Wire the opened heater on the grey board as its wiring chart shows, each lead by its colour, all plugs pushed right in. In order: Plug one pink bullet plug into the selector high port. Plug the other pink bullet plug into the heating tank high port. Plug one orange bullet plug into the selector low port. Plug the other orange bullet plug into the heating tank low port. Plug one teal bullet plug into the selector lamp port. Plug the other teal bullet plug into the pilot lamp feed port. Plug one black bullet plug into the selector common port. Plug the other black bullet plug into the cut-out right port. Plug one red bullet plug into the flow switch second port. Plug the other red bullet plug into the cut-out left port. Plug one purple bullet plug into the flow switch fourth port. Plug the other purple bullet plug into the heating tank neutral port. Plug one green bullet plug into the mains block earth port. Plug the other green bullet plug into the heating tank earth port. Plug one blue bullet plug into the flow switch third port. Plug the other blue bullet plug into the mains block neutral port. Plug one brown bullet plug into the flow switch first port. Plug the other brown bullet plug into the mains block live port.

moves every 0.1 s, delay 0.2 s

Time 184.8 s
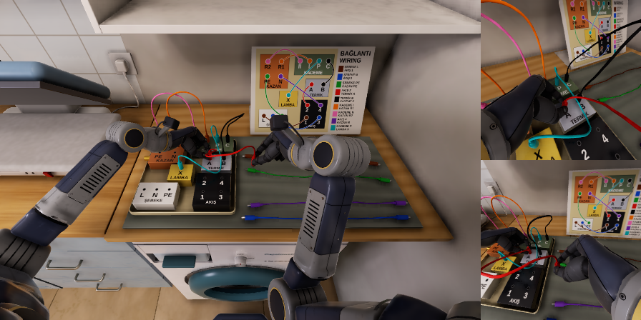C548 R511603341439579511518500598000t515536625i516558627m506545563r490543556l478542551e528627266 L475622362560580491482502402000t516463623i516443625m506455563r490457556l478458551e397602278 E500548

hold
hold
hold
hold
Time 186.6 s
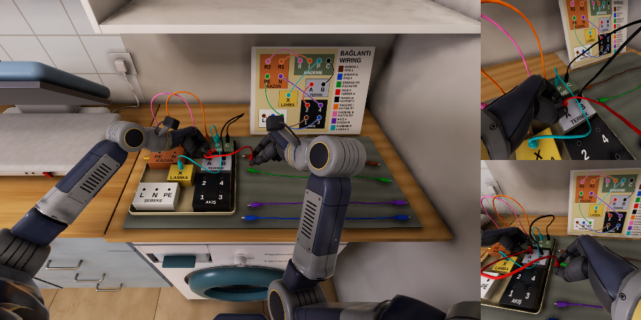C548 R509604341439579511518500598000t515536625i516558627m506545563r490543556l478542551e528627265 L475622362560580491482502402000t515463623i516443625m506455563r490457556l478458551e397602278 E500548

R469504501 Lt500503500i500497500
R477502499501500500500 L500498499t499506500i499495500m500500502r500501502l500501501
R484501496 L495493501m500503504r500503503l500501504
R487502493 L490488503m500501504r500502506l500501503
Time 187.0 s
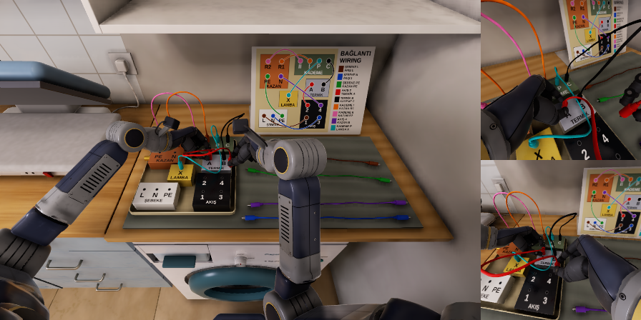C548 R494606343440579511518499598000t515537625i516558627m506545563r490543556l478542551e526627262 L475622362560580490482502402005t516466624i516439625m506455563r490457556l478458551e397602278 E500548

R480508487 L489489502501498500500t500502501m500501507r500501504l501501505
R473514484501500499500 L490490499500496500500i500499500r500500503l500500503
R474517494 L484485495500491500500m500499504r500500502l500500503
R479517507 L475480492500486500500m500500502r500500502l500500502
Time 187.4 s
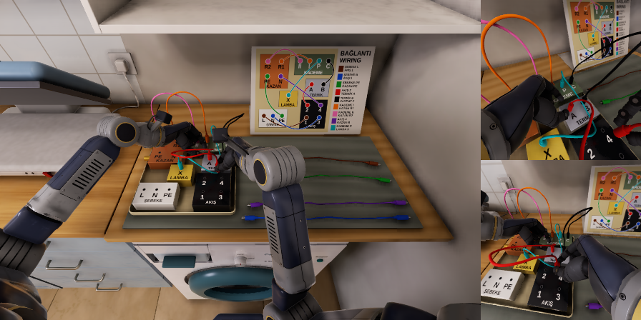C548 R485609339440579512518499598000t515537625i516558627m506545563r490543556l478542551e526628259 L471618363560580492484502401011t515471624i515435625m506456569r490459561l478460556e396600277 E500548

R485513512 L470477486500483500500m500500502r500500502e484495478
R492507512t503519493i503482493 L469476481500482500500r500500502e483495474
R498502507t501516494i503481493 L467480475500482500500m500500502r500500502l501500501
L467484471500482500500r500500502
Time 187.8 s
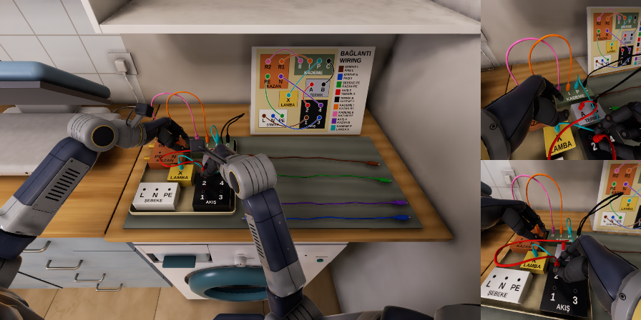C548 R476616342441580512517498598000t515537625i516558627m506545563r490543556l478542551e526629256 L459609359560580506507502400012t515472625i515434625m506456573r490460564l478460558e391599270 E500548

L470491469500483500500l500501501
L473497471499485500500l500501501e497508466
L480500478499489500500e498505474
L487501485500493500500
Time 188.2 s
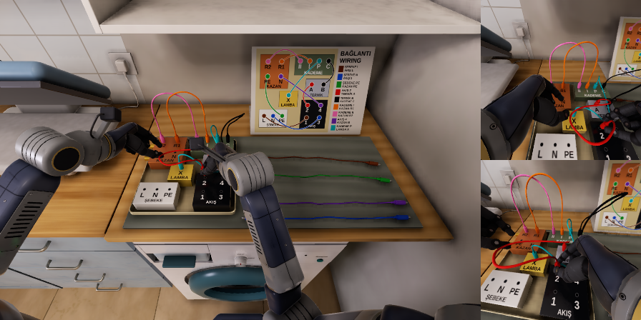C548 R476616343441580512518498598000t515536625i516558627m506545563r490543556l478542551e526629257 L444603348557579522533503406012t515472625i515434625m506457574r490460566l479461559e386602255 E500548

L495501492
L500500497499500501500
hold
L501499499500500500500
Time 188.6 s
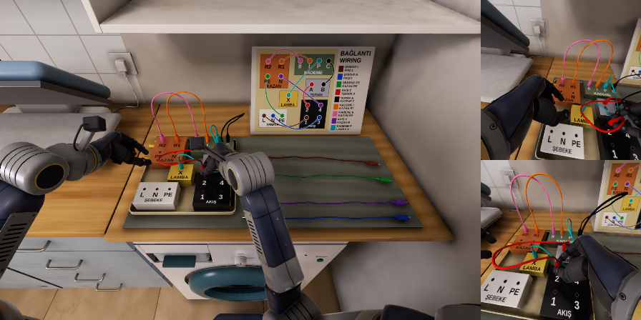C548 R476616343441580512518498598000t515536625i516558626m506545563r490543556l478542551e526629257 L439603343555579527542502409012t515472625i515434625m506456574r490460566l479461560e387604246 E500548

hold
hold
R501499498
hold
hold
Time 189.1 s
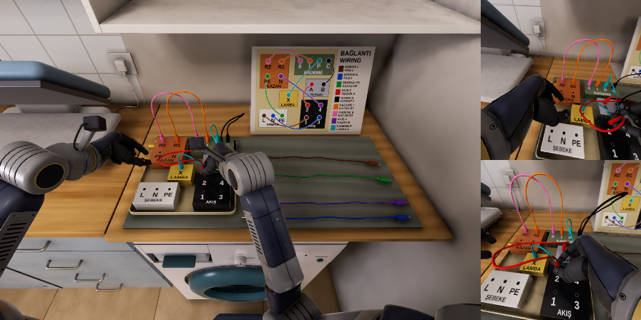C548 R476616343441580512518498598000t515536625i516558626m506545563r490543556l478542551e526629257 L439603343555579527542502409012t515472625i515434625m506456574r490460566l479461560e386603246 E500548

hold
R501501499499500500500t502515495i503483494
R501502500498500501500t502514496i503484495
R501504500t501513496i502485495
R501505499t501512496i502486495
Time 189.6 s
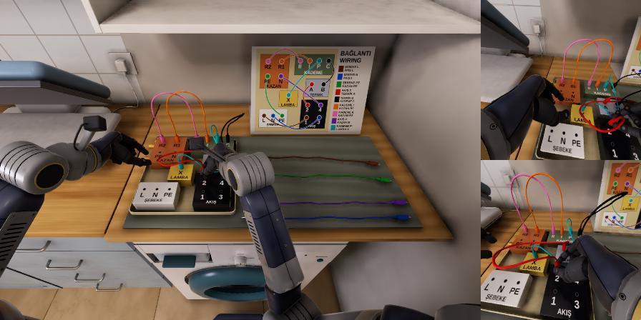C548 R476616343441580512518498598000t515536625i516558627m506545563r490543556l478542551e526629257 L439603343555579527542502409012t515472625i515434625m506456574r490460566l479461560e386603247 E500548

R501505499
R501505499i502487496 L501499499
R501505499t501512497
R501505499i502487496
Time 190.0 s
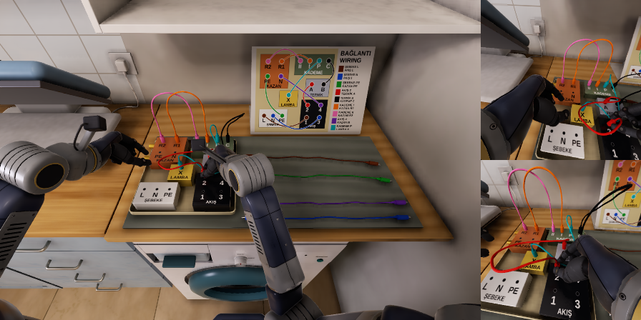C548 R476618343440580511518500598001t515535625i516557626m506545563r490543556l478542551e527629257 L439603343555579527542502409012t515472625i515434625m506456574r490460566l479461560e386603246 E500548

Rt501514496i502485495
Rt501516495i503483494
Rt501518494i503482493
Rt502520493i504480492
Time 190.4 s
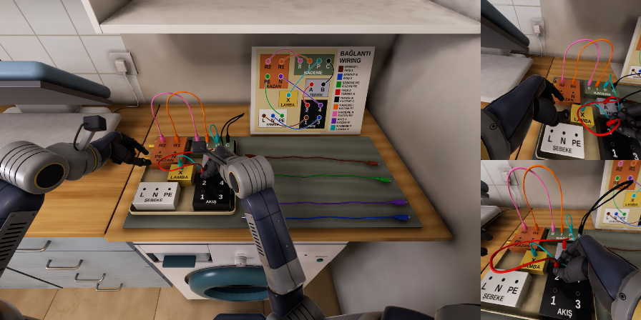C548 R476619344440579511518499598001t515535625i516557627m506545563r490543556l478542551e527630256 L439603343554579527542502409012t515472625i515434625m506456574r490460566l479461560e386603247 E500548

Rt502525491i504476490
R501501499t503533485i505468483l500500501
Rt503534484i501467482
R501505499
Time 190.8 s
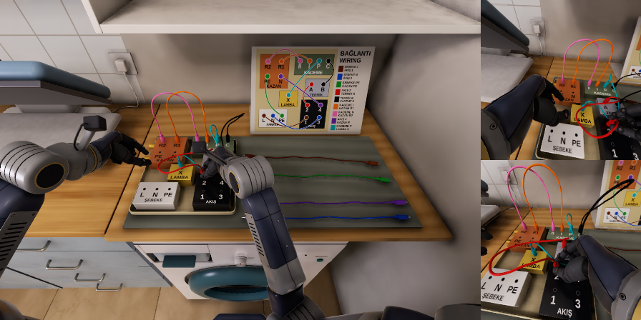C548 R476619343440579511518500598000t516535625i520556627m506545563r490543556l478542551e527630256 L439603343555579527542502409012t515472625i515434625m506456574r490460566l479461560e386603247 E500548

R501510499l501500500
R501514499
R501515499
R501515499
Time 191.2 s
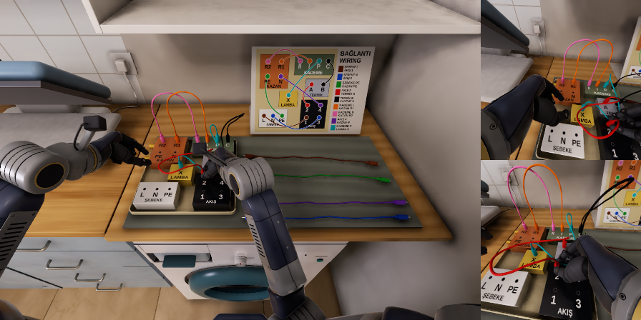C548 R476620344439579512518499598000t514536625i517556626m506545563r490543556l478542551e528630256 L439603343554579527542502409012t515472625i515434625m506456574r490460566l479461560e386603247 E500548

hold
hold
hold
R500506499
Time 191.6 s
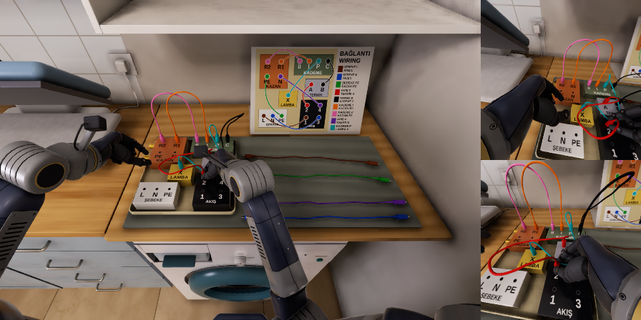C548 R476621344439578512518498598000t515536625i517557627m506545563r490543556l478542551e529631255 L439603343554579527542502409012t515472625i515434625m506456574r490460566l479461560e386604247 E500548

R500501499
R500501499
hold
hold
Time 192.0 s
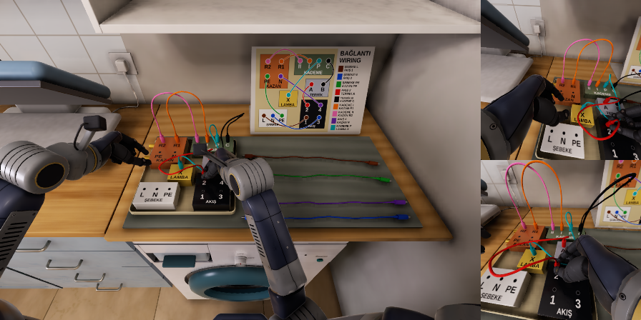C548 R476621344440579511518499598000t514536625i517557627m506545563r490543556l478542551e528630256 L439604343555579527542502409012t515472625i515434625m506456574r490460566l479461560e386603247 E500548

hold
R501499499500500500500
hold
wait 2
R501501499t505531486i506468484
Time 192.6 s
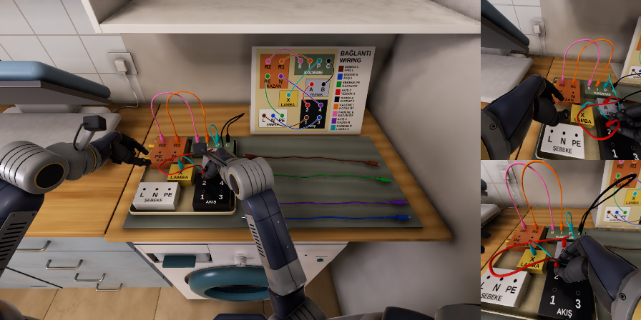C548 R476621343440579511518500598000t514536625i517557627m506545563r490543556l478542551e528630256 L439603343555579527542502409012t515472625i515434625m506456574r490460566l479461560e386603247 E500548

Rt503519492i503481491m500500502r500500503l500499501
Rt502501498i500499498m500499507r500499504l500499504
R501500499t501492500i498509499m500499510r500498508l501498508
Rt500491500i497509499m500499508r500499504l501498507
R502498499t500491500i498509499m500500502
R510494499t500496500i499503500m500500502r500500502
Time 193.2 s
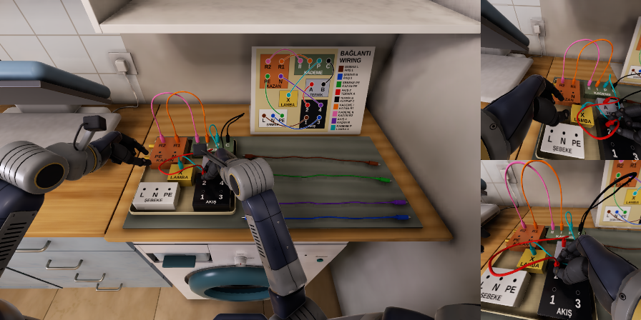C548 R476621343440579511518500598002t515534624i517559626m506544569r490541560l478540555e528630255 L439603343555579527542502409012t515472625i515434625m506456574r490460566l479461560e386603247 E500548

R520490499t500499500i499500500
R532490499500499497500t500502500
R543492501499499494500r500500502
R549494502499499490500t500501500
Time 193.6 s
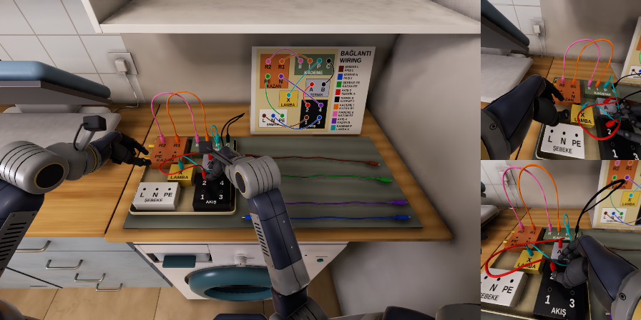C548 R479619343440579511518500598014t515527624i515567625m506544573r490541563l479539559e529630256 L439603343555579527542502409012t515472625i515434625m506456574r490460566l479461560e386603247 E500548

R550497501499498487500r500499501 L502499500500500501500
R550500500499498486500 L508499505499502506500
R550501500498498485500 L515497510497504511500
R550502500498498485500 L522494513496505514500
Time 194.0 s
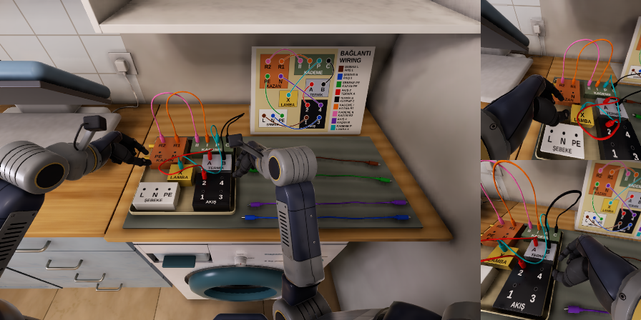C548 R498617344450586510516498599012t515528624i515566625m506544574r490541566l479539559e531630260 L439603343554579527542502409012t515472625i515434625m506456574r490460566l479461560e386603247 E500548

R550502500499498486500 L527491513496505515500
R551502499499498485500 L532490508497506516500e503465551
R551502498499498485500 L536491503497506516500e510464551
R550502498499498485500 L541494497496506516500e520467553
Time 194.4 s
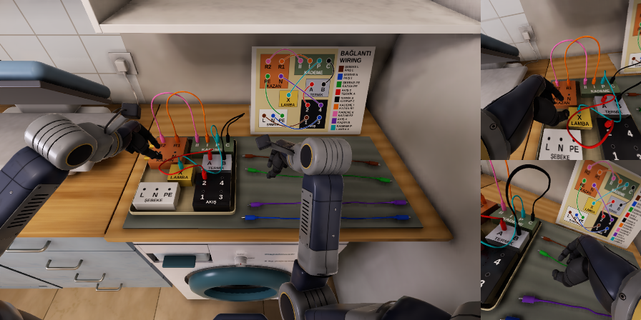C548 R524618344472596506512497599012t515528624i515566625m506544574r490540566l479539559e534629265 L447602348539590519534504406012t515472625i515434625m506456574r490460566l479461560e384592265 E500548

R549502498498499485500 L544497493496506516500e528470552
R549502498498499485500 L547501491497506516500e537473550
R550502498499498485500 L548505490496506516500e544475547
R550502499499498485500 L549510489496505515500e550480542
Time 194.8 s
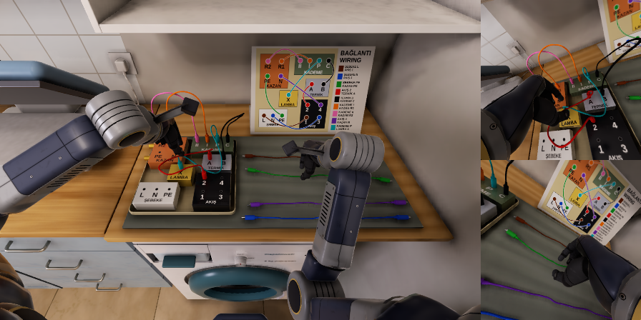C548 R547619343495600503509497600012t515528624i515566625m506544574r490540566l479539559e538628270 L464599348517598511524507403012t515472625i515434625m506456574r490460566l479461560e392577288 E500548

R550502499499498485500 L549514490496505515500e557484537
R549502499499498484500 L547519492496506516500
R549501500499498484500 L545524495496507516500
R549500500499498485500 L541528500496506515500
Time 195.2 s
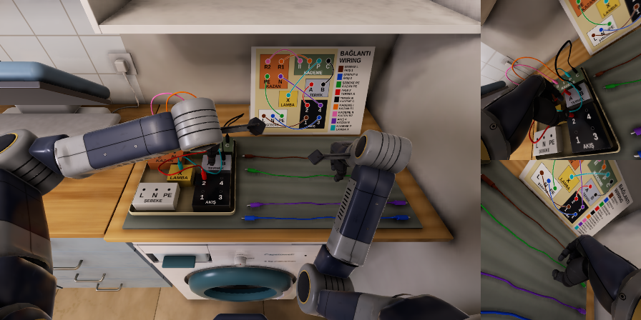C548 R567620343515599501506498600012t515528624i515566625m506544574r490540566l479539559e544629272 L481603344496600505516506401012t515472625i515434625m506456574r490460566l479461560e414568307 E500548

R548500500499498485500e509498502 L536529504497506515500
R548500501499498485500 L527523504498505512500
R546500502499498486500 L518515502498503507500
R536499501500499491500 L508507500499502503500
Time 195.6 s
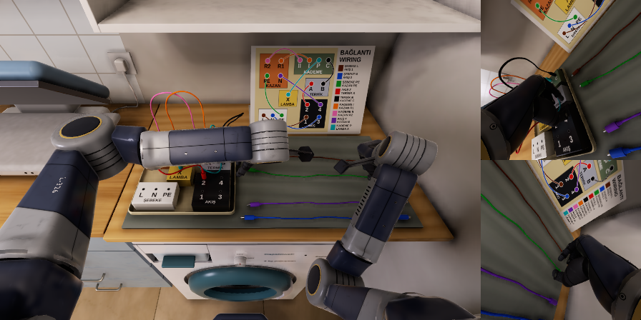C548 R593620343540592500501499600012t515528624i515566625m506544574r490540566l479539559e548628273 L501616343469595500504502400012t515472625i515434625m506456574r490460566l479461560e439567315 E500548

R523498500501500496500
R511498499 L499499499
R502499499500500499500
hold
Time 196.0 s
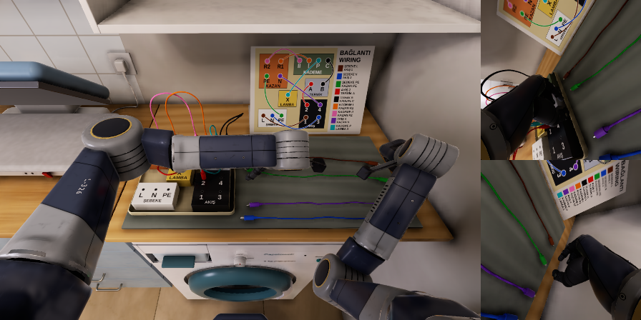C548 R610620344552585500500500600012t515528624i515566625m506544574r490540566l479539559e552627274 L506620344462592500501500400012t515472625i515434625m506456574r490460566l479461560e447568315 E500548

hold
hold
L498500499
R497499500 L497500499
hold
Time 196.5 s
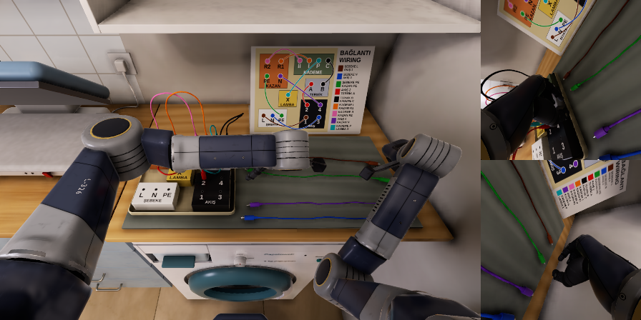C548 R611620344553585500500500600012t515528624i515566625m506544574r490540566l479539559e553627274 L506620344462593500501500400012t515472625i515434625m506456574r490460566l479461560e447568315 E500548

hold
hold
B496500500
B485500500
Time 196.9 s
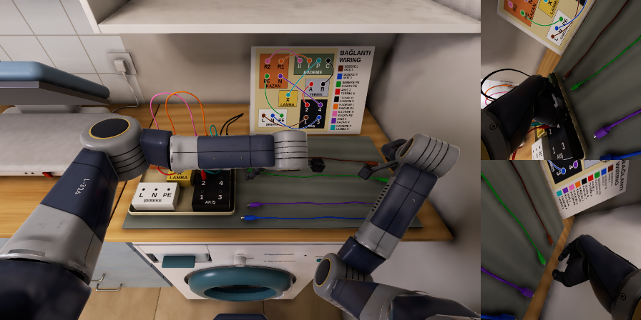C548 R611620344553585500500500600012t515528624i515566625m506544574r490540566l479539559e553627274 L506620344462593500501500400012t515472625i515434625m506456574r490460566l479461560e446568315 E500548

R499498497 B472501501
B465501501
B468501500
B481500500
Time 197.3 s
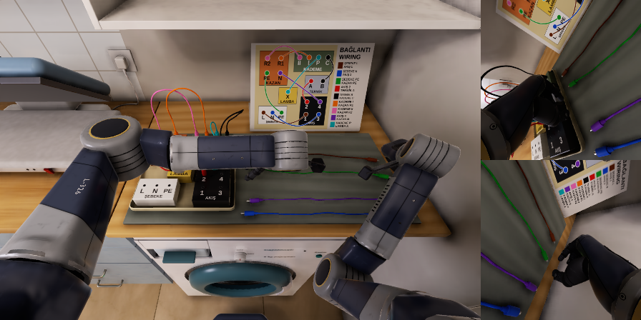C549 R610621343553585499500501600012t515528624i515566625m506544574r490540566l479539559e552627272 L505621343462593499501499400012t515472625i515434625m506456574r490460566l479461560e446568312 E500548

hold
hold
hold
hold
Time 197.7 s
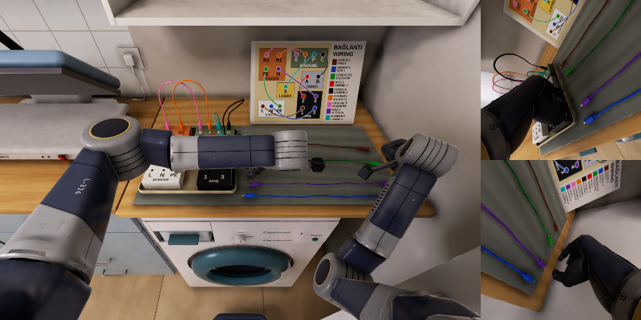C548 R611620346553585500500500600012t515528624i515566625m506544574r490540566l479539559e553628278 L506619346462593500501501400012t515472625i515434625m506456574r490460566l479461560e447569318 E500548

hold
hold
hold
hold
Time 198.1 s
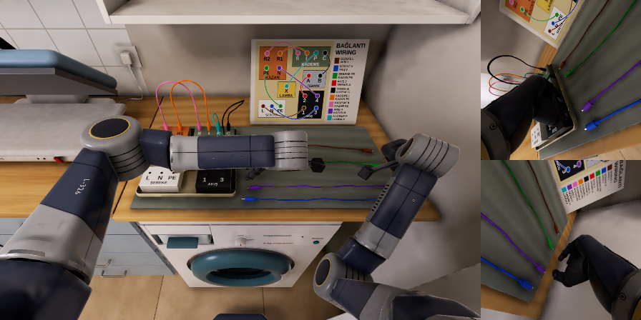C549 R611620344553585500500500600012t515528624i515566625m506544574r490540566l479539559e553627274 L506620344462593500501500400012t515472625i515434625m506456574r490460566l479461560e446568315 E500548

hold
L499500499
R499501495 L499504495
R499504493 L499508494
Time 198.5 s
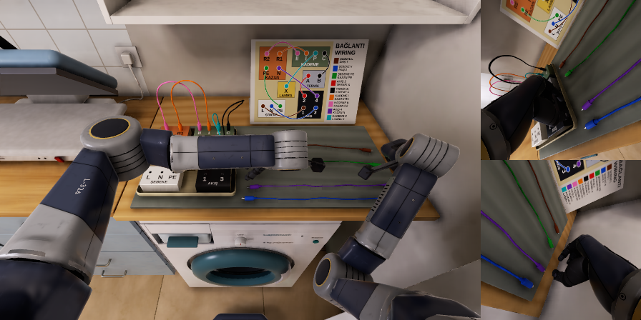C548 R611621344553585500500500600012t515528624i515566625m506544574r490540566l479539559e553627274 L506620344462593500501500400012t515472625i515434625m506456574r490460566l479461560e446568315 E500548

R499509495 L499510496
R499512497 L500510498
R500508498 L500506499
hold
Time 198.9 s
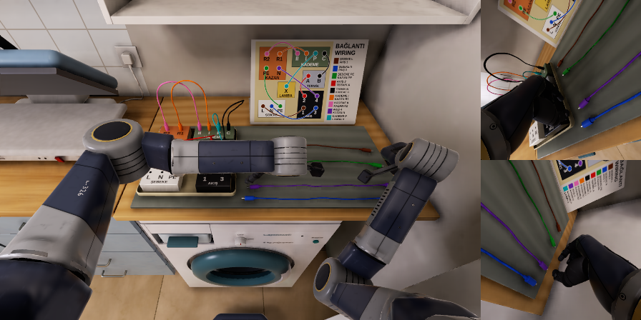C548 R611623343553585500500500600012t515528624i515566625m506544574r490540566l479539559e552629272 L506623343462593500501500400012t515472625i515434625m506456574r490460566l479461560e446570315 E500548

hold
hold
R499499499
R499500499501500499500
R498505499501501494500
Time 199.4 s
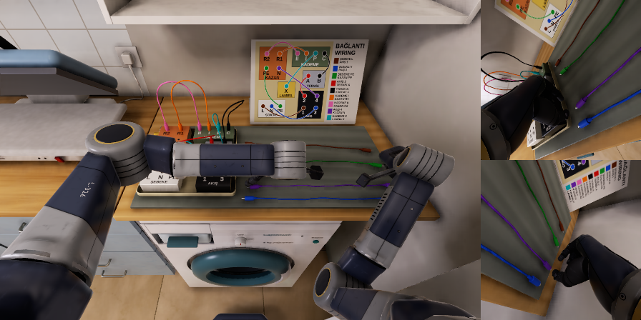C548 R611625343553585500500500600012t515528624i515566625m506544574r490540566l479539559e552630270 L506625343462593500501500400012t515472625i515434625m506456574r490460566l479461560e447571315 E500548

R497511499500501488500
R497515499500500484500
R497517499500500482500
R497516499500500484500
